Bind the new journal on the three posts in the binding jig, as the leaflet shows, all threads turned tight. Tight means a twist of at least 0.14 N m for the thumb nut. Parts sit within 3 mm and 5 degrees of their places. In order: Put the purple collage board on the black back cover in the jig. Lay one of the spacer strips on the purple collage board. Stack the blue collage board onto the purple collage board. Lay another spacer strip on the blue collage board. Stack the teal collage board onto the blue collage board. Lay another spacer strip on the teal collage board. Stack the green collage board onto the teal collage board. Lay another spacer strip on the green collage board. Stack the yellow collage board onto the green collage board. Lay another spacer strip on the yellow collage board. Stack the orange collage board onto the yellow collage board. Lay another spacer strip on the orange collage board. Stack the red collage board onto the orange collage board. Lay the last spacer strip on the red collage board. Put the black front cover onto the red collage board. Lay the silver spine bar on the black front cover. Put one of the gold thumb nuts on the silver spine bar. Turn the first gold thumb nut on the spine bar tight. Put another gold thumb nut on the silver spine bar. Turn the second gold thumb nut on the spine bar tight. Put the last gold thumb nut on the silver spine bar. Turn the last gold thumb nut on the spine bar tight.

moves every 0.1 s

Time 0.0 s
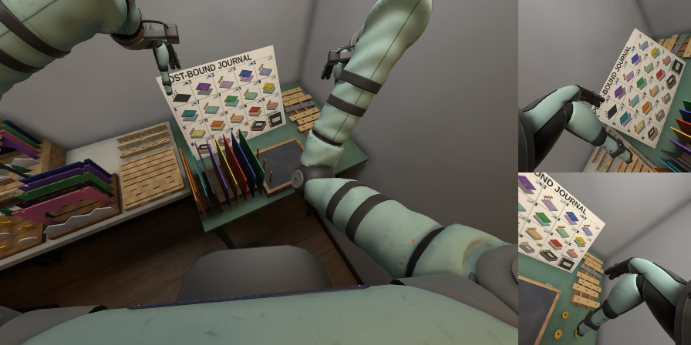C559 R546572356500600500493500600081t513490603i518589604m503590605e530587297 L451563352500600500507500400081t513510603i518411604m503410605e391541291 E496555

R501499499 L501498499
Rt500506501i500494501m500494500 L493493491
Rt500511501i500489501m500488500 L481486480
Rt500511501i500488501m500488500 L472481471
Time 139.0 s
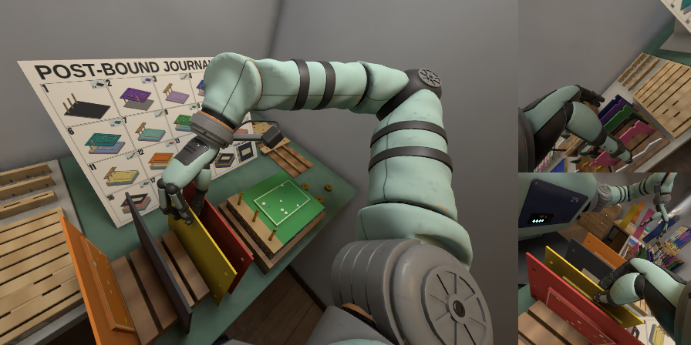C543 R488565289511597477430491429000t513533606i518545606m503545607e569519328 L403544232500600500568500426081t513510603i518411604m503410605e399523146 E456532

Rt502520491i499489494m500496496
Rt503527486i498485492m500494495
Rt503525488
Ri497483492m501492496
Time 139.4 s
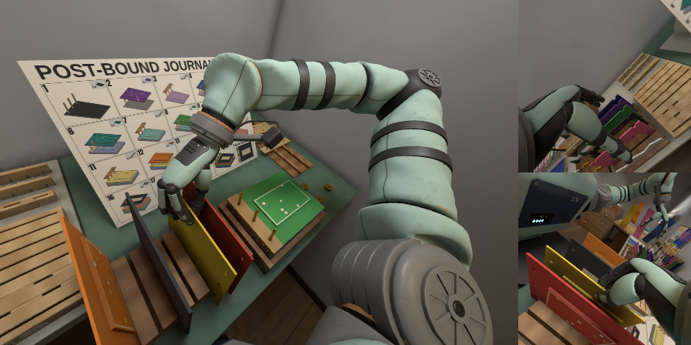C543 R488565289511597477430491430000t514535604i521545606m503545605e569519327 L403544232500600500567500426081t513510603i518411604m503410605e399523146 E456532

hold
hold
Rt504524488
Ri500486494
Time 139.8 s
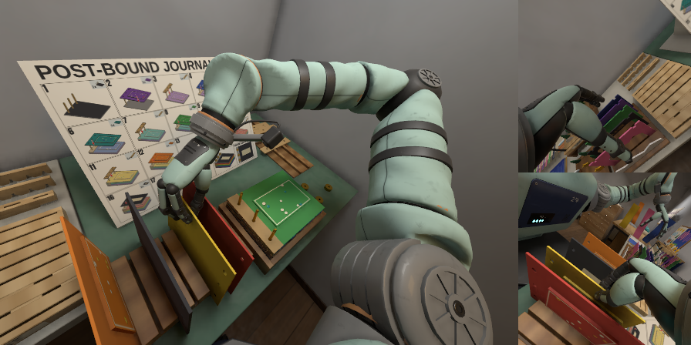C543 R488565289511597477430491429000t513535604i516545605m504545605e569519328 L403544232500600500568500426081t513510603i518411604m503410605e399523146 E456532

hold
hold
hold
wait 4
R501485500
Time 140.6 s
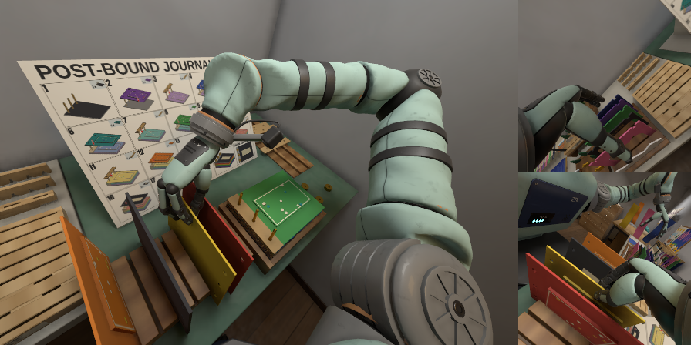C543 R488565289511597477430491429000t513535604i518546606m504545605e569519327 L403544232500600500567500426081t513510603i518411604m503410605e399523146 E456531

R502470500
R503457501
R504449502
R504446502e498486494
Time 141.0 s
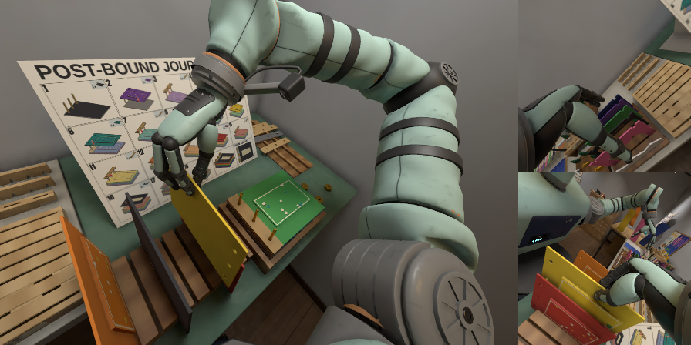C543 R489545290511597477430491430000t514536604i518546606m504545605e570515326 L403544232500600500568500426081t513510603i518411604m503410605e399523146 E456531

R504446502e495484494
R504446503500501499500
R504446503500502497500
R506448506499505493500
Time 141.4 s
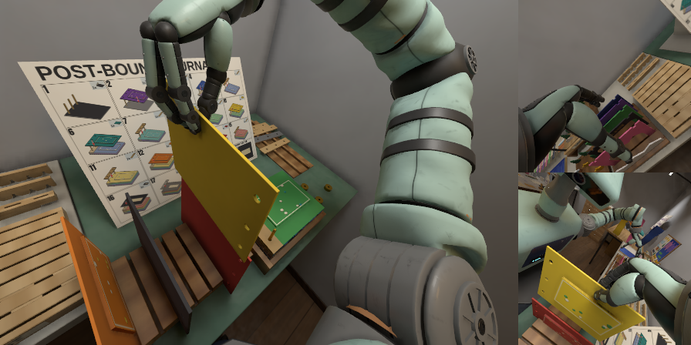C543 R490522292513596477428494431000t514536604i518546606m504545605e568509323 L403544232500600500568500426081t513510603i518411604m503410605e399523146 E456532

R509452510499507489500
R512463513499509487500
R513475514499511486500
R514488515499511485500
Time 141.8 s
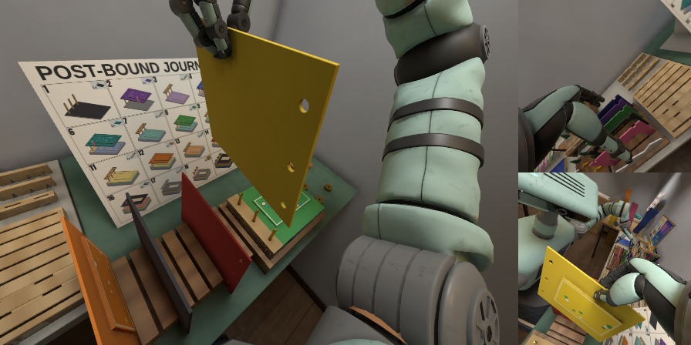C543 R496508298528592472418507443000t514536604i518546606m504545605e565503321 L403544232500600500568500426081t513510603i518411604m503410605e399523146 E456532

R514498516499511485500
R514506517500511485500
R515512518500511484500
R515516517499511484500
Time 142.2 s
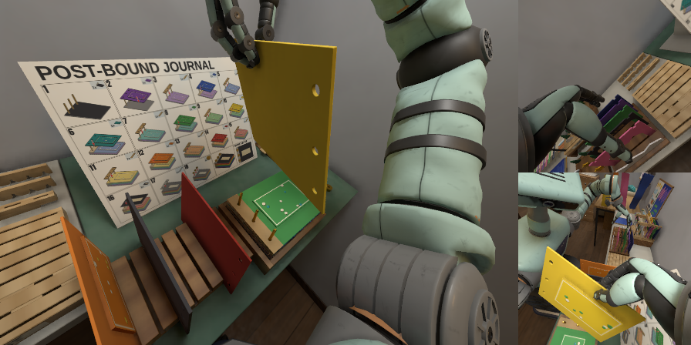C543 R503512305543583464414526457000t514536604i518546606m504545605e566504321 L403544232500600500568500426081t513510603i518411604m503410605e399523146 E456532

R515519517499511485500e507504500
R514522516500511486500
R514524516500511485500
R514526516499510485500
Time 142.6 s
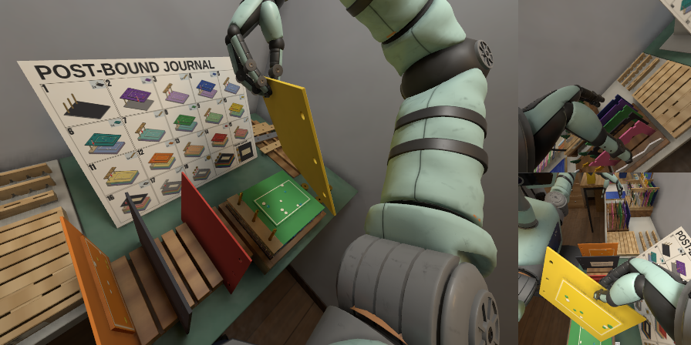C543 R509522312554571455416545471000t514536604i518546606m504545605e570507321 L403544232500600500568500426081t513510603i518411604m503410605e399523146 E456532

R514527516499510486500
R514528516500511485500
R514529516500511485500
R514528515500511486500
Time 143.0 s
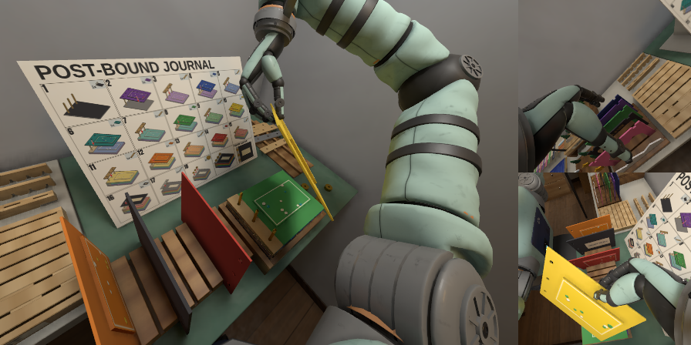C543 R515535319560557444424563484000t514536604i518546606m504545605e573511322 L403544232500600500567500426081t513510603i518411604m503410605e399523146 E456532

R514528514500511486500
R513528514499510485500
R513528514499510485500
R512527513500511486500
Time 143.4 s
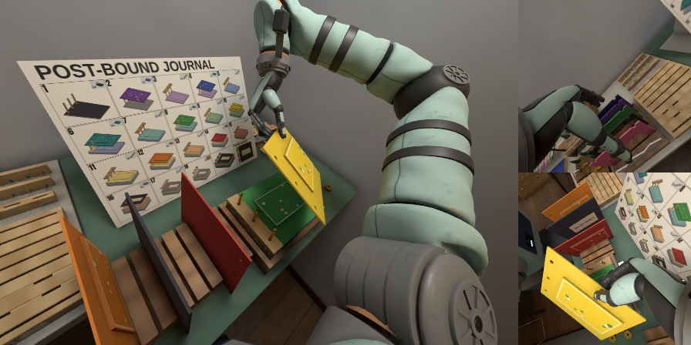C543 R521547325561543433438578494000t514536604i518546606m504545605e575515324 L403544232500600500567500426081t513510603i518411604m503410605e399523146 E456532

R512526512500511486500
R512525512499510486500
R511524512499510485500e492502504
R510522511500511485500
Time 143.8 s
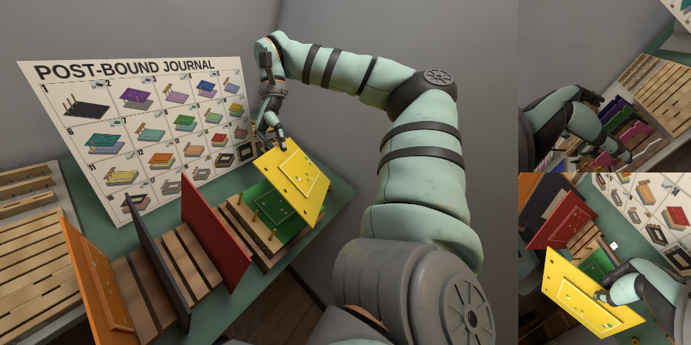C543 R526558331556528422457590501000t514536604i518546606m504545605e573517325 L403544232500600500568500426081t513510603i518411604m503410605e399523146 E456532

R510520509500511486500
R509517508500510486500
R508514506500509487500
R505510504500507490500
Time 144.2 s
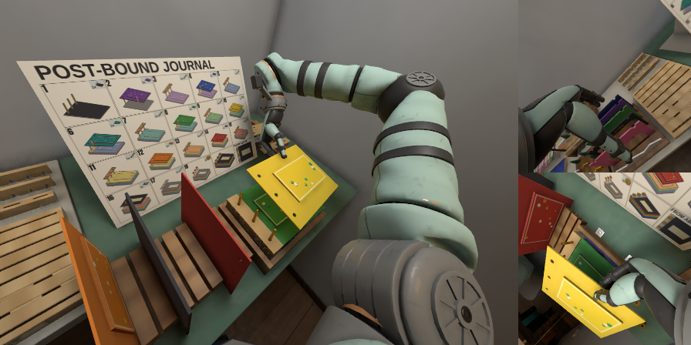C543 R529566334549516414477597505000t514536604i518546606m504545605e571519327 L403544232500600500567500426081t513510603i518411604m503410605e399523145 E456532

R503506502500505493500
R501502500500503496500
hold
hold
hold
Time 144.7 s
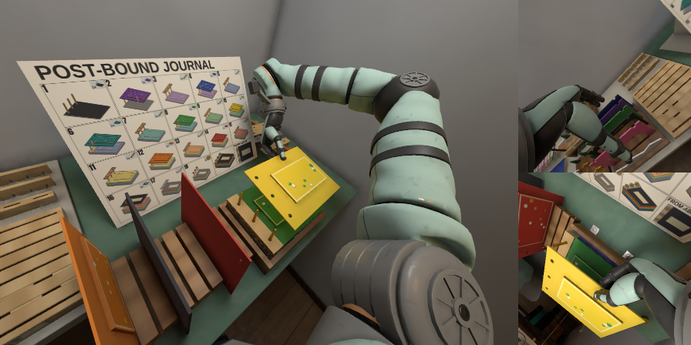C543 R529567335546514412482598506000t514536604i518546606m504545605e570520328 L403544232500600500568500426081t513510603i518411604m503410605e399523146 E456532

hold
hold
R500498498
hold
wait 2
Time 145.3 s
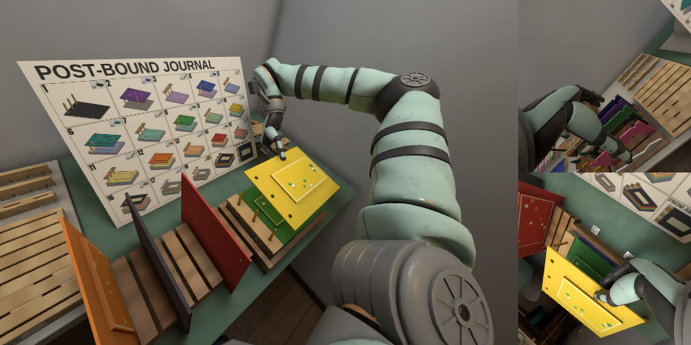C543 R529567335546514412482598506000t514536604i518546606m504545605e570520328 L403544232500600500567500426081t513510603i518411604m503410605e399523146 E456532

R496501495499501499500
R491504490498501497500
R489504488498501496500
R490504489499502496500
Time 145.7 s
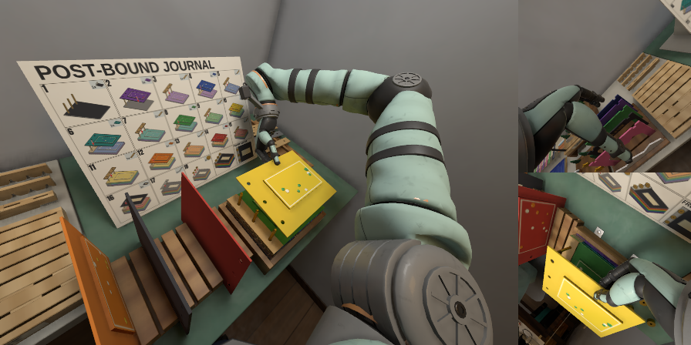C543 R525569331545510411486599504000t514536604i518546606m504545605e568521329 L403544232500600500568500426081t513510603i518411604m503410605e399523146 E456532

R494503492
R497503495
R499503497
R500503498
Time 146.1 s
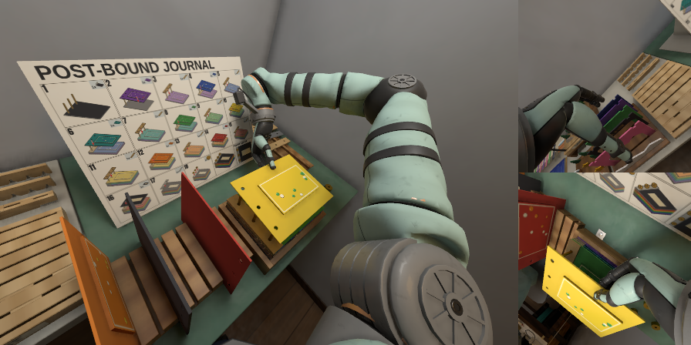C543 R524571329545509411487599504000t514536604i518546606m504545605e567522329 L403544232500600500568500426081t513510603i518411604m503410605e399523146 E456532

R500504499
R501504499
R501504499
R501504499
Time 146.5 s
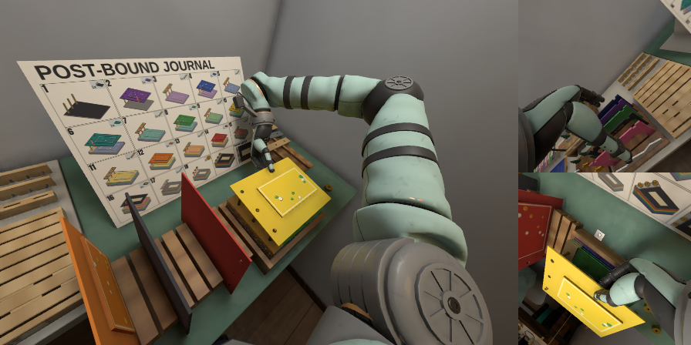C543 R524574329545509411487599504000t514536604i518546606m504545605e567523330 L403544232500600500567500426081t513510603i518411604m503410605e399523146 E456532

R501503499
R500503499
R500505499
R501505499
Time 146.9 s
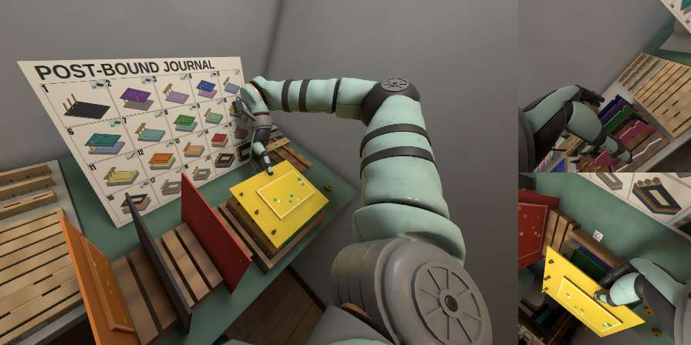C543 R523576329545509411487599504000t514536604i518546606m504545605e567524330 L403544232500600500568500426081t513510603i518411604m503410605e399523146 E456532

R501503499
hold
hold
hold
R500497501501500502500t502512495i499492497m500496498
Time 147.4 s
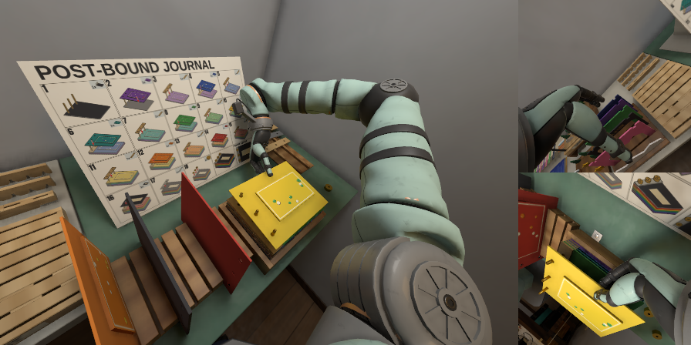C543 R524577329545509411487599504000t514536604i518546606m504545605e566524330 L403544232500600500568500426081t513510603i518411604m503410605e399523146 E456532

R500496504502500504500t499500500i500499500m500499500
R501498508504500505500t500499500i500501500m500501500
R501500512505500506500t500499500i500501500m500502500
R501502513505500507500t500499499i500502499m500502499
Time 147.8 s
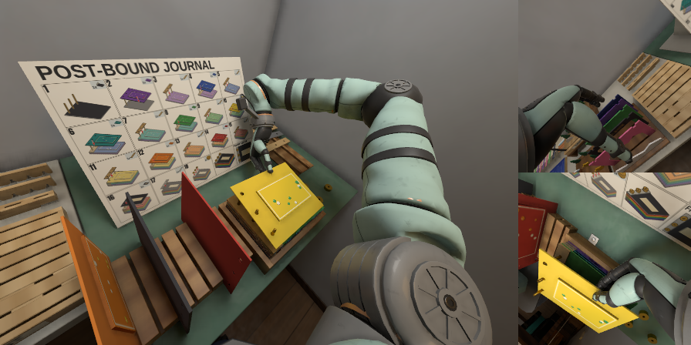C543 R523577333544517412480598509001t514533605i518547606m504547606e568524330 L403544232500600500568500426081t513510603i518411604m503410605e399523146 E456532

R501501513505500508500t500498499i500503499m500502499
R500497512506500509500t499493500i500507499m500506500
R499494510507500509500i499505500
R499495506505499506500m500503500
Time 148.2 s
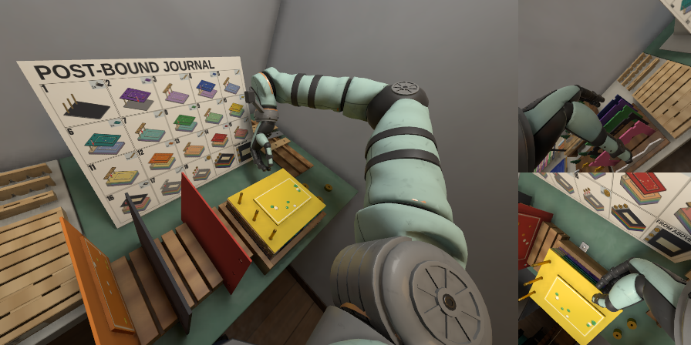C543 R523577338541530414468593517011t513529604i518553605m504552605e571524329 L403544232500600500567500426081t513510603i518411604m503410605e399523145 E456532

Ri499500500
Ri500499500
hold
R501498499501500501500t500497500i500502500m500502500
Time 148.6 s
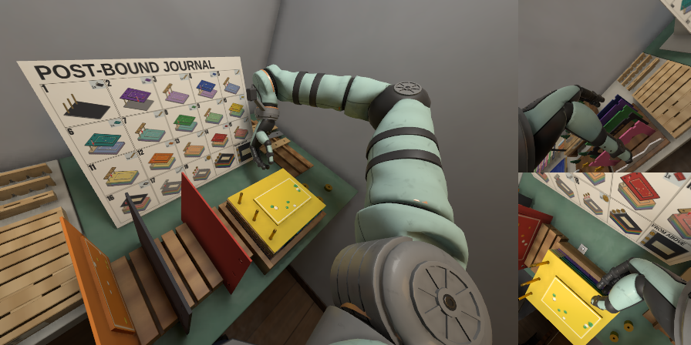C543 R523577339541532415466592519014t513527605i518553605m504553605e571524329 L403544232500600500568500426081t513510603i518411604m503410605e399523146 E456532

R502496503505500503500t500493500i500506500m500506500
R504493509510500506500i500506500
R507492516513500508500
R510493521515500509500
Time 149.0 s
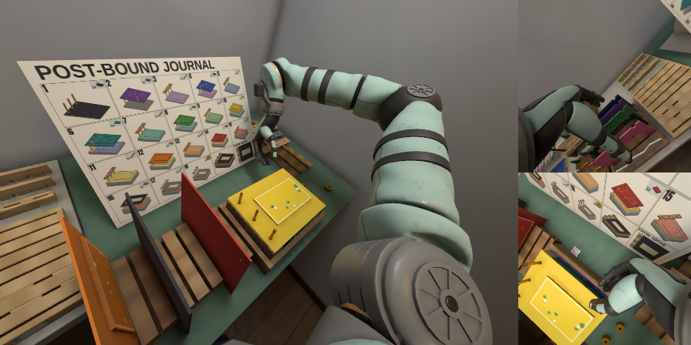C543 R524576344538546420459586530025t513520605i518558605m504558605e576523327 L403544232500600500567500426081t513510603i518411604m503410605e399523146 E456532

R511495525515499509500
R511496528515499509500
R511497529516500509500
R511499528516500509500
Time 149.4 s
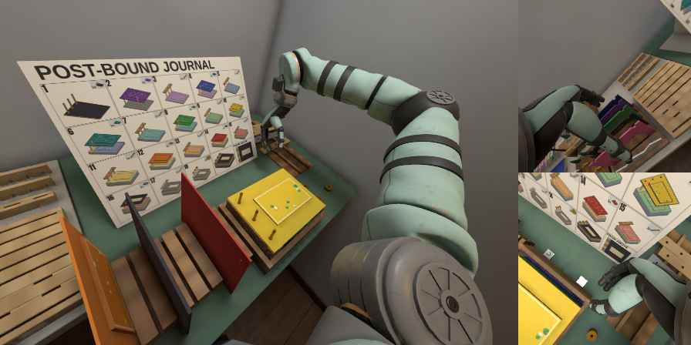C543 R529575357530568433448570548026t513520605i518559605m504559605e582524324 L403544232500600500567500426081t513510603i518411604m503410605e399523146 E456532

R512500528515499509500
R511501529515499509500
R511503528515500509500
R510505528516500509500
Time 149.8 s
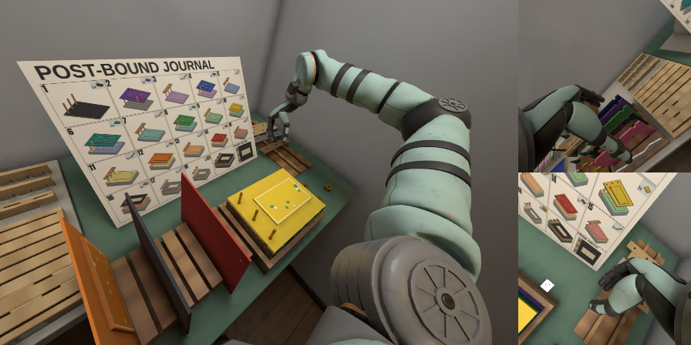C543 R533577370520585451439550562026t513520605i518559605m504559605e586525321 L403544232500600500567500426081t513510603i518411604m503410605e399523146 E456532

R510506526516499509500
R510507525516499510500
R509509523516500510500
R508510521515500509500
